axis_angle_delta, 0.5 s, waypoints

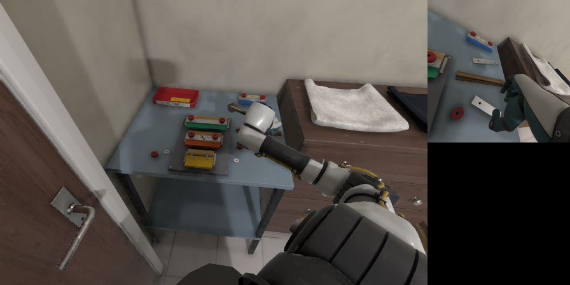R 384 -568 67, 3 -10 -99, 27 -96 10, 25, tips 16 19 107, 16 74 107, 6 44 74, -10 40 66, -21 39 59. Base. Head -39 44. Camera 68 -58 611, 53 -45 -72, -63 -77 2

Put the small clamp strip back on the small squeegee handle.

position: -0.2 -0.2 -6.9; rotation: -0.03 0.20 -0.98 1.8; gripper: 2.5; thumb: 0.0 0.0 0.0; index: 0.0 0.1 0.1; middle: 0.1 0.0 0.0; ring: 0.0 0.0 0.0; little: 0.0 0.0 0.0
base: 0.0 0.0 0.0
head: 0.1 0.0
